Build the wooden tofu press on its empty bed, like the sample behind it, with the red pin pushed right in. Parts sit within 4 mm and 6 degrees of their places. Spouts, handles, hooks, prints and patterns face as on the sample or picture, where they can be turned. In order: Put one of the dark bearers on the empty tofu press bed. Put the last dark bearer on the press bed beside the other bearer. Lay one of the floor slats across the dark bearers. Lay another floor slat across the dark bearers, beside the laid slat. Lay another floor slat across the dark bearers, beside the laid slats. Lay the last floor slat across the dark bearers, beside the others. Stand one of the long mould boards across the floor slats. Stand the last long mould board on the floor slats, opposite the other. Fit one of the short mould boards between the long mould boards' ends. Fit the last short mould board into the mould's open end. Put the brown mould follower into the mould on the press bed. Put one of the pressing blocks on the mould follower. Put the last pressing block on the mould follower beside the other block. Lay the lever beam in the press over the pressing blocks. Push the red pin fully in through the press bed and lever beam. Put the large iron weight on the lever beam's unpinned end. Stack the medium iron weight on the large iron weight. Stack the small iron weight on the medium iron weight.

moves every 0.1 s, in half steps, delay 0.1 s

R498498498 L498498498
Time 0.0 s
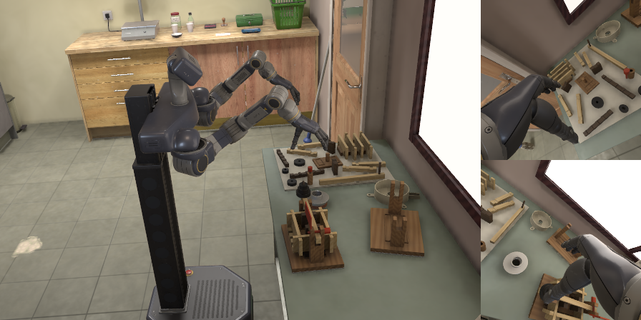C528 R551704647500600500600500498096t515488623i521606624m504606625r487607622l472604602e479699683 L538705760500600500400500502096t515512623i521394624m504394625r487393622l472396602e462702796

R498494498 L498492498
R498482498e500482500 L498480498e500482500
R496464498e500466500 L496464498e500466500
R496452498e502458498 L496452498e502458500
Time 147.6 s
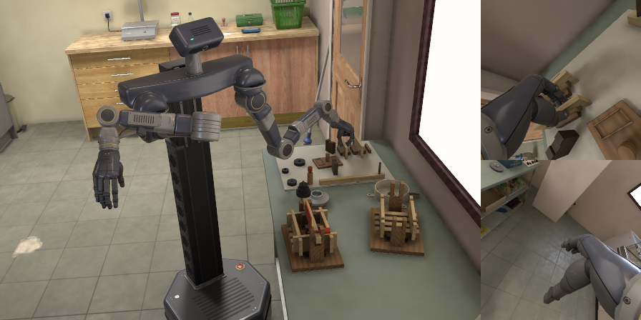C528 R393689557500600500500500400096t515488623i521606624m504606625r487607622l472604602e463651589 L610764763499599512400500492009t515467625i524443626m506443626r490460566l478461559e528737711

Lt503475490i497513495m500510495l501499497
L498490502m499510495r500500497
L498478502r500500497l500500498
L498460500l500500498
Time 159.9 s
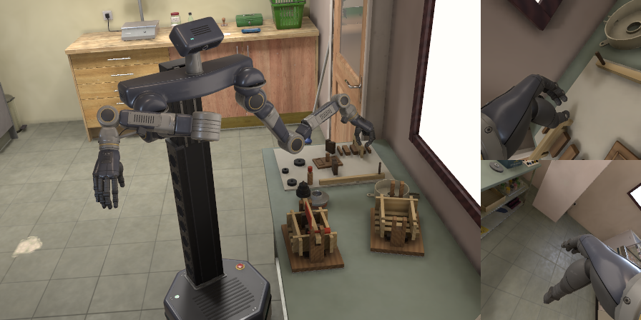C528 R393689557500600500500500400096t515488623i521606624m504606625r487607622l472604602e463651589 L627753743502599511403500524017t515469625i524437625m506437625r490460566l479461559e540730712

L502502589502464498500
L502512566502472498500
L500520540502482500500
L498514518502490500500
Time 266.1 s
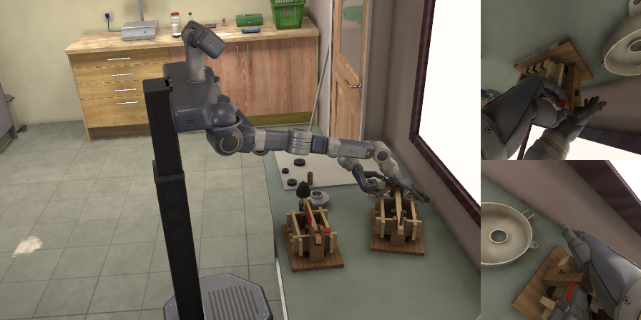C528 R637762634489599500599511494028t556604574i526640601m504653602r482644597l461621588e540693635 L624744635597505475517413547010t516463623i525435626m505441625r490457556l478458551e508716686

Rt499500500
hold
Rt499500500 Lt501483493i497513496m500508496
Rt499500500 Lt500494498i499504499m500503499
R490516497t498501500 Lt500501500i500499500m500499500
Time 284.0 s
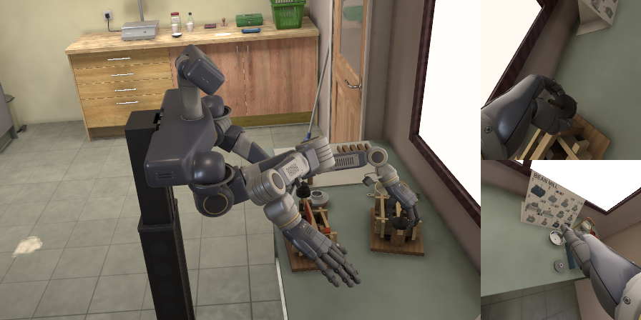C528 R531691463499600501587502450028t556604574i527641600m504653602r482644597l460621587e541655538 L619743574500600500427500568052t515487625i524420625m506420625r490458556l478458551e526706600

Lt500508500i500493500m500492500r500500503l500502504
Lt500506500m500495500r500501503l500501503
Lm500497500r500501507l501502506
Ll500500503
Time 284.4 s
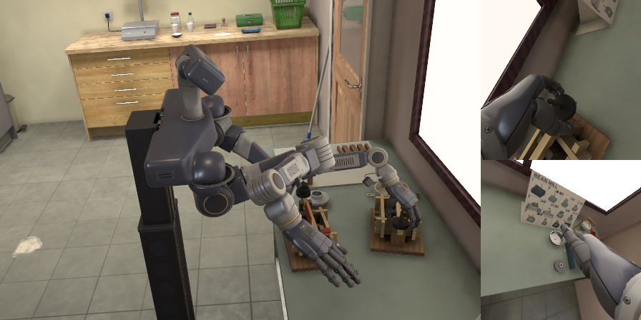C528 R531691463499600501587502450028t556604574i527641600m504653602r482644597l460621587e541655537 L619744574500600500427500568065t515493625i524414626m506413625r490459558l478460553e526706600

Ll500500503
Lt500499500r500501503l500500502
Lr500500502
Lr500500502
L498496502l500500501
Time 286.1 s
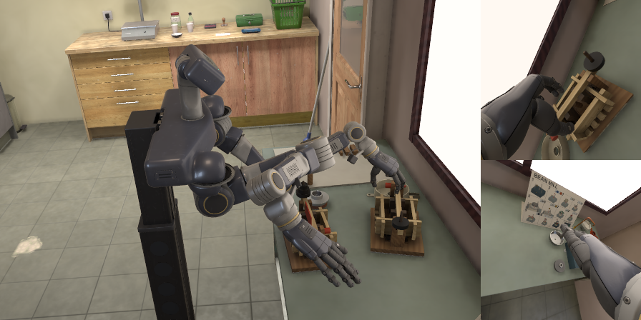C528 R531691463499600501587502450028t556604574i527641600m504653602r482644597l460621587e541655537 L614730610513598517415503552066t515494625i524413625m506413625r490460566l479461560e522716606

L458518591513484485500
L454520590511486487500
L450522590511486489500
L448522586509488489500
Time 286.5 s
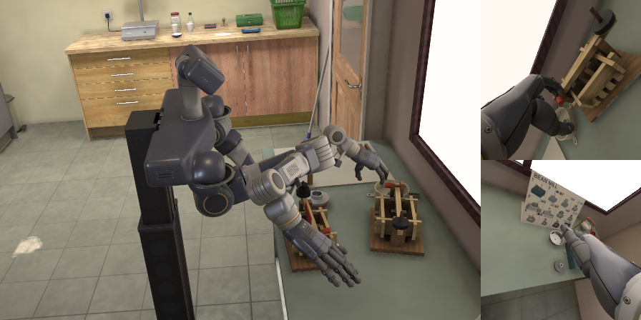C528 R531691463499600501587502450028t556604574i527641600m504653602r482644597l460621587e541655537 L606734631522594528409509541066t515494625i524413625m506413625r490460566l479461560e512727610

L444522583507492493500
L442522583505496494500
L441522581
L439524581
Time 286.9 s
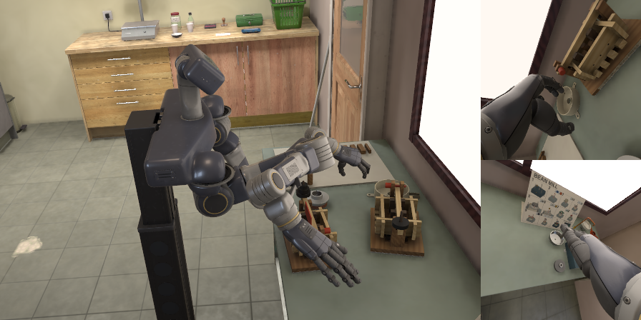C528 R531691463499600501587502450028t556604574i527641600m504653602r482644597l460621587e541655538 L594739650526591533408512537066t515494625i524413625m506413625r490460566l479461560e501735616

L437526579500502504500
L437526577497504506500e494504520
L437526577495508508500
L433528574493512511500
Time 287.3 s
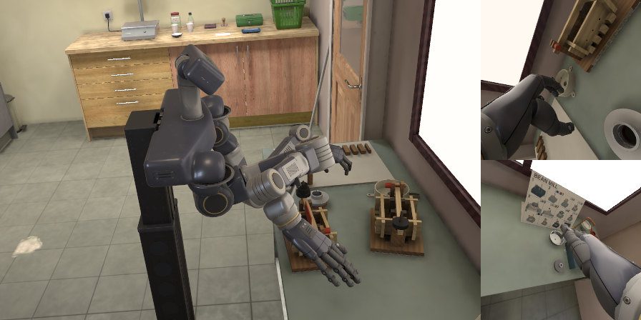C528 R531691464499600501587502450028t556604574i527641600m504653602r482644597l460621587e541655538 L580745668524592531409510539066t515494625i524413625m506413625r490460566l479461560e496738621

L431530572491514513500
L431532570491516513500
L430534566489518515500
L426536562486520517500
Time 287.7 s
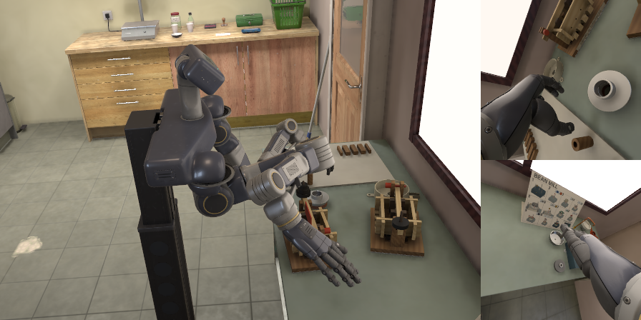C528 R531691464499600501587502450028t556604574i527641600m504653602r482644597l460621587e541655538 L565752684518596523413505549066t515494625i524413625m506413625r490460566l479461560e499737629

L424536560486522519500
L425536558484524519500
L427538554482524517500
L433538550485522515500
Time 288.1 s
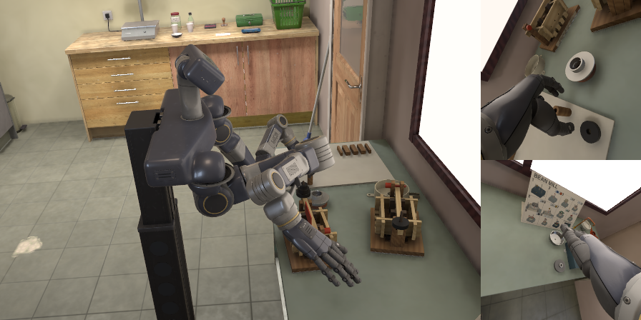C528 R531691464499600501587502450028t556604574i527641600m504653602r482644597l460621587e541655538 L549761697508599509423500563066t515494625i524413625m506413625r490460566l479461560e502732643

L453538536489518513500
L472536520491512507500
L488520505496506504500
L496504500
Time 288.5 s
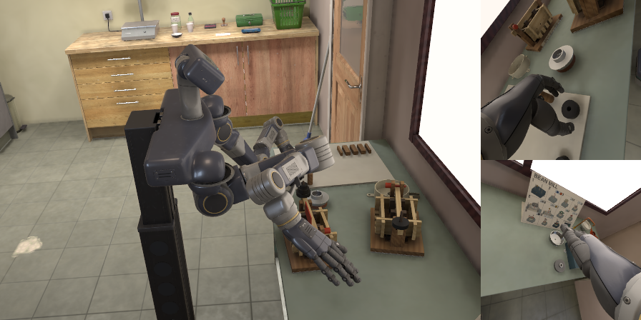C528 R531691464499600501587502450028t556604574i527641600m504653602r482644597l460621587e541655538 L539769704501600499431501572066t515494625i524413625m506413625r490460566l479461560e501728655

hold
hold
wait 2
L500500498
L500500496
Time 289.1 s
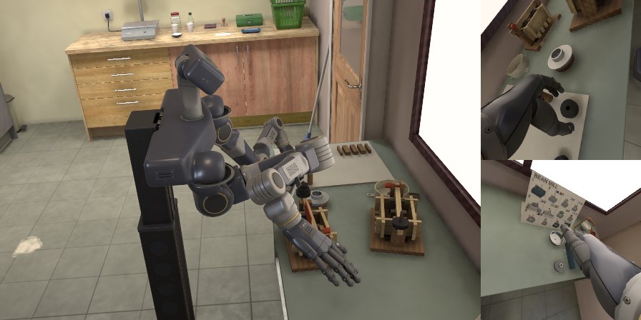C528 R531691464499600501587502450028t556604574i527641600m504653602r482644597l460621587e540655538 L539769704500600500431500573066t515494625i524413625m506413625r490460566l479461560e501728655

hold
hold
hold
L500506500t500496500i499505500m500505500
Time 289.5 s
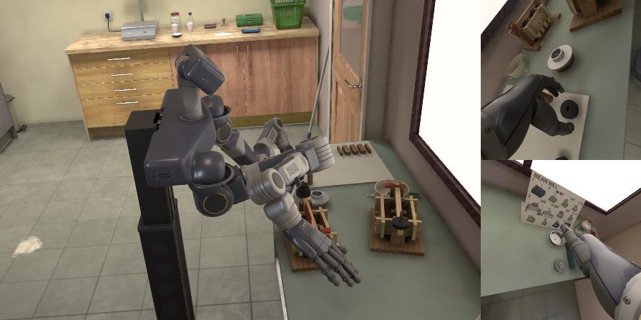C528 R531691464499600501587502450028t556604574i527641600m504653602r482644597l460621587e541655538 L540770703500600500431500572066t515494625i524413625m506413625r490460566l479461560e501728655

L500516500
L498520500t500496500i500505500m500505500
L498520498t500499500i500501500m500501500
L498516498t501491499i500504499m500505499r500500499l500500499
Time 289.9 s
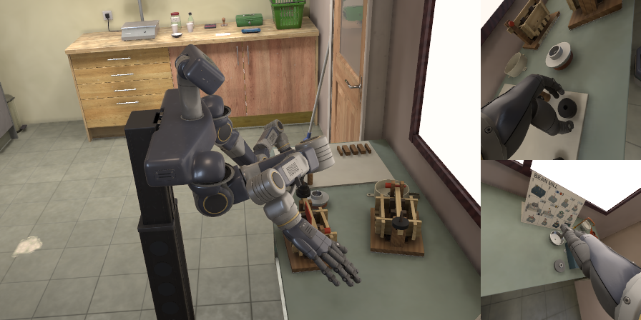C528 R531691464499600501587502450028t556604574i527641600m504653602r482644597l460621587e541655538 L540773703500600499431500572057t515490625i524418625m506418625r490460566l479461560e500728655

L498512498t500497500i500502500m500502500r499500500
L498508498t501489499i500506500m500506499r500500498l500500498
Lt500503500i500498500m500498500r500500501l500500501
L498498500502498500500l500500501
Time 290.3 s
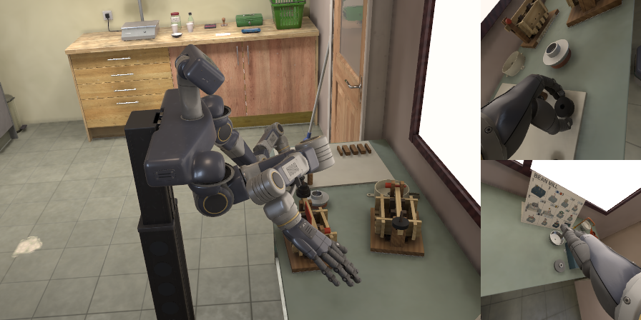C528 R531691464499600501587502450028t556604574i527641600m504653602r482644597l460621587e541655538 L540776703500600499431500572045t516482624i524422625m506422625r490460565l479461558e500728655

hold
hold
Lt500495500i500504500m500504500
Li500505500
Lt500495500i500505500m500504500
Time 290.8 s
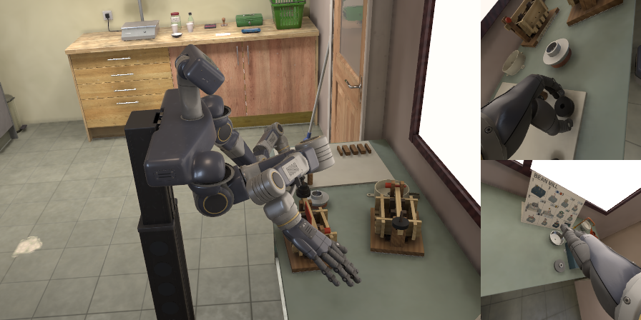C528 R531691464499600501587502450028t556604574i527641600m504653602r482644597l460621587e541655538 L540776704500600500430500572050t515485624i524420625m506421625r490460566l479461560e500729655

Lt500496500i500505500m500504500
Lt500497500m500504500
Lt500497500i500504500m500504500
Lt500501500i500499500m500504500
Lt500496500i500501500m500501500r500500499
Lt500488498i499505499m500504499r500500497l500500498
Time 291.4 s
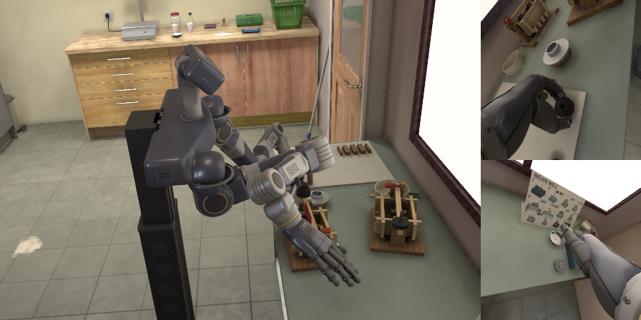C528 R531691464499600501587502450028t556604574i527641600m504653602r482644597l460621587e540655538 L540776703500600500430500572041t515482624i524425625m506427625r490460566l479461560e500729655

Lt501480496i499509499m500507498l501500497
L498496498t501481495m500508497r500500497
L498488498t501480495i499511498m500510497r500500497l501499497
L498478498m500511497r500500497
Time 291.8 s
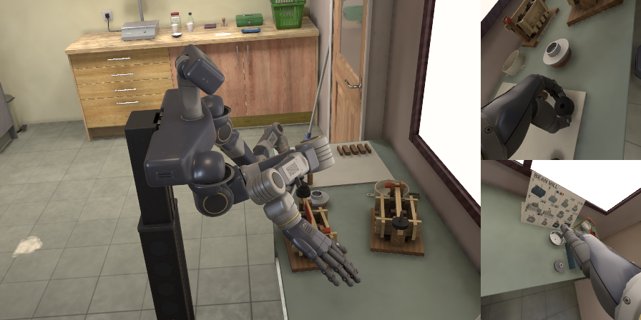C528 R531691464499600501587502450028t556604574i527641600m504653602r482644597l460621587e541655538 L540776703500600500430500572037t515478624i524426625m506426625r490460563l479461557e500729655

L500460500r500500497l501500498
L498450498r500500497l500500498e516490503
L498464498
Lt502481496r500499497l500500498
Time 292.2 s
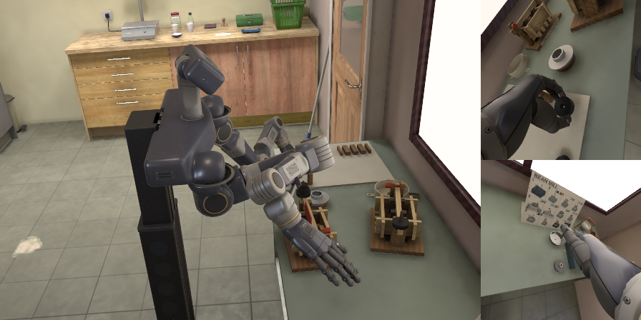C528 R531691464499600501587502450028t556604574i527641600m504653602r482644597l460621587e541655538 L540768703500600500430500572037t515478624i524427625m507427625r490460559l479460554e501728655

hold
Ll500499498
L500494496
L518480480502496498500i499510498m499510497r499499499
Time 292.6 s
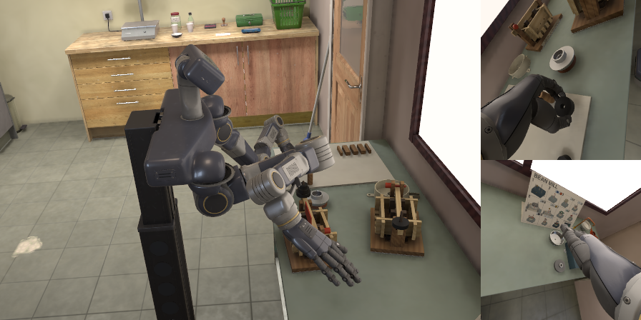C528 R531691464499600501587502450028t556604574i527641600m504653602r482644597l460621587e540655538 L540767703500600500430500572037t516479624i524427625m507427625r491459557l479460552e502727655

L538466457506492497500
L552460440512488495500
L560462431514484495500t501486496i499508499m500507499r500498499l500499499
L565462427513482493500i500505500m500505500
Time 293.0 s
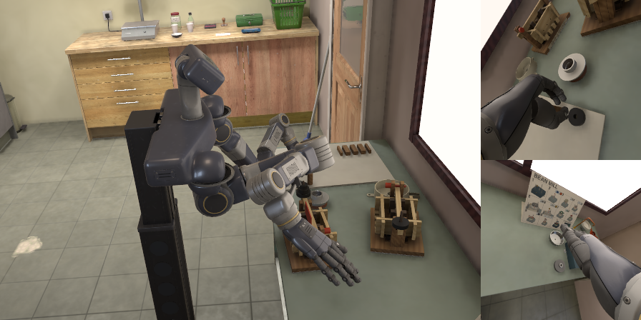C528 R531691464499600501587502450028t556604574i527641600m504653602r482644597l460621587e540655538 L549760694502600507425497567010t517461620i523437623m506437622r490458556l478459551e503730647

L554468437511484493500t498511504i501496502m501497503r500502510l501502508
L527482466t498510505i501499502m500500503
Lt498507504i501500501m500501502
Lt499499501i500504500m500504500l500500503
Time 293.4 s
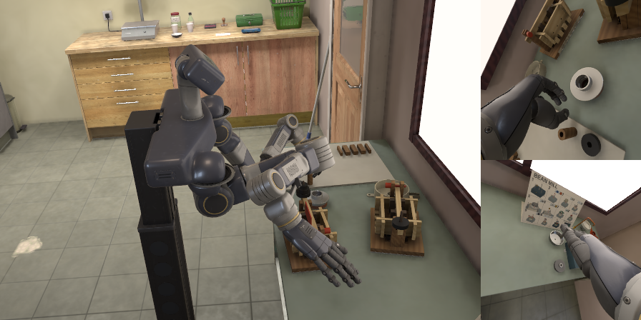C528 R531691463499600501587502450028t556604574i527641600m504653602r482644597l460621587e541655538 L559755683505599514420496559015t515467624i523437625m506437625r490460565l479461558e503733636

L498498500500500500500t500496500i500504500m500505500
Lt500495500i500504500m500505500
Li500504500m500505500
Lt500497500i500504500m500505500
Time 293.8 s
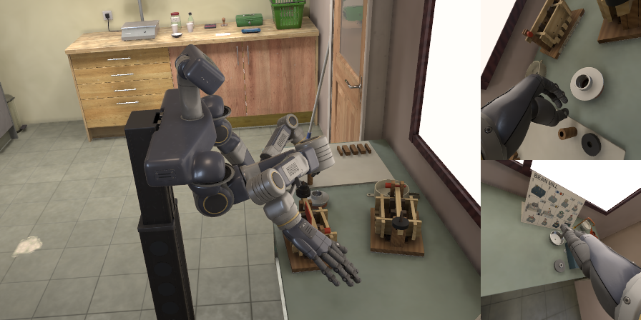C528 R531691464499600501587502450028t556604574i527641600m504653602r482644597l460621587e541655538 L559755683505599514420496559006t515463624i524442625m506443625r490460566l479461560e503733636

L498500500t500496500i500504500m500505500
L498498502500498500500t500506500i500496500m500494500
L501492510500488500500t500515500i500486500m500484500
L505486516500478500500t500523500i500480500m500476500
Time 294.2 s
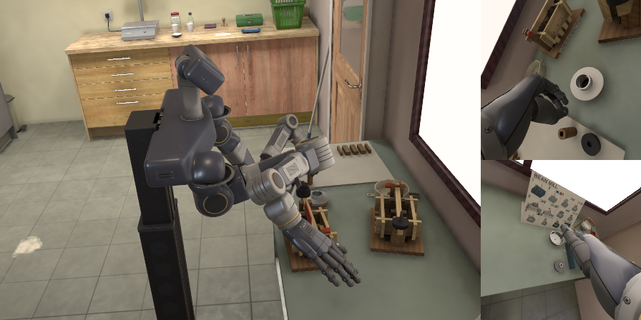C528 R531691464499600501587502450028t556604574i527641600m504653602r482644597l460621587e540655538 L559754684504599514419495558005t515463624i524443625m506444625r490460566l479461560e503733636

L506488519500470502500t500522500i500479500m500478500
L505492516500466502500
L505494516502466502500
L503496516502464500500
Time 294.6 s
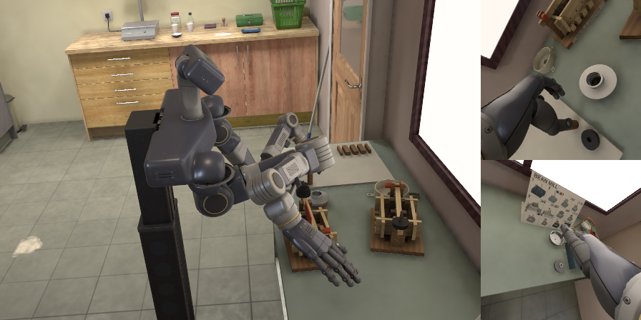C528 R531691464499600501587502450028t556604574i527641600m504653602r482644597l460621587e540655538 L560752688500599514407494537052t515487624i524420625m506419625r490460566l479461560e504733635

L498496518500464500500
L494496518500466500500
L491496515500466500500
L485498511500464500500
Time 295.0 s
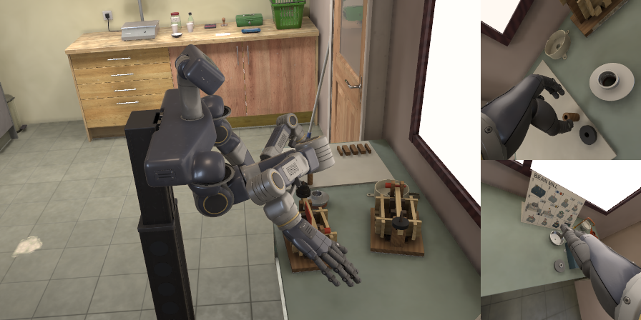C528 R531691464499600501587502450028t556604574i527641600m504653602r482644597l460621587e540655538 L560752692496599513401494511055t515488624i524419625m506419625r490460566l479461560e504733633

L481498508502464500500
L477498506502464498500
L476500504500466498500
L478500502500466498500
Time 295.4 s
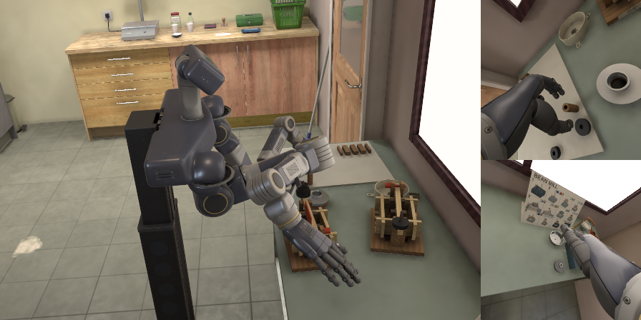C528 R531691464499600501587502450028t556604574i527641600m504653602r482644597l460621587e540655538 L556752694493599512402495483055t515488624i524419625m506419625r490460566l479461560e500736630

L478502504500464498500
L476506504498464496500
L477510506498466496500e484508480
L477514508498466496500e486506481
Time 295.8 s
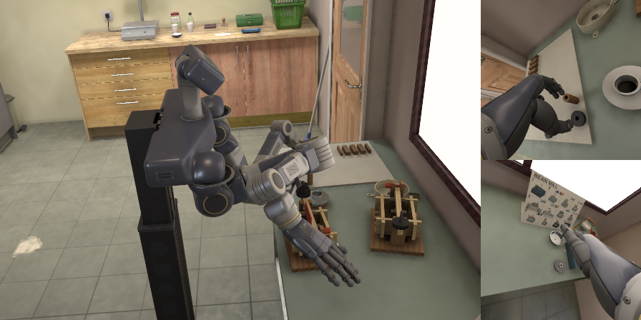C528 R531691464499600501587502450028t556604574i527641600m504653602r482644597l460621587e540655538 L551753695492599509410497457055t515488624i524419625m506419625r490460566l479461560e496738626

L481518508498466496500
L485522511498466496500
L487526511497466494500
L489530511497466492500
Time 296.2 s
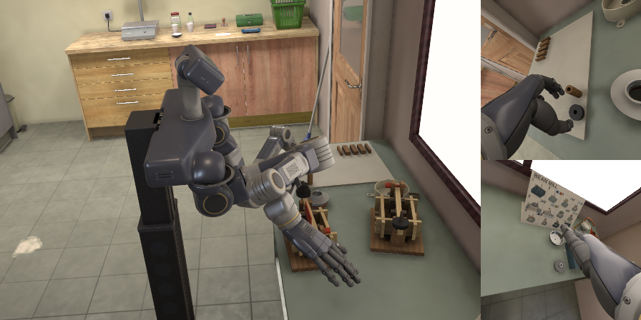C528 R531691464499600501587502450028t556604574i527641600m504653602r482644597l460621587e540655538 L548757697494600505424499435055t515488624i524419625m506419625r490460566l479461560e492740622

L491532511497466492500
L491532511497466494500
L493534505497474494500
L496536502496482496500
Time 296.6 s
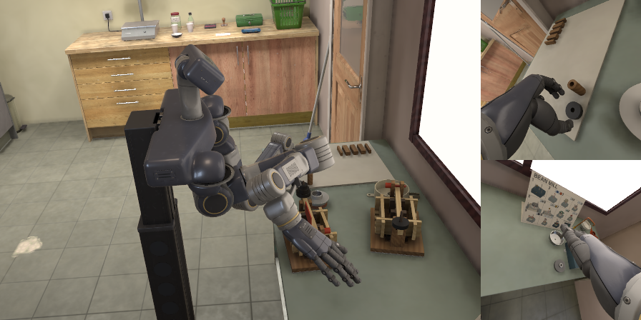C528 R531691464499600501587502450028t556604574i527641600m504653602r482644597l460621587e541655538 L546765699499600501443500418055t515488624i524419625m506419625r490460566l479461560e488741620

L498524500498490498500
hold
hold
hold
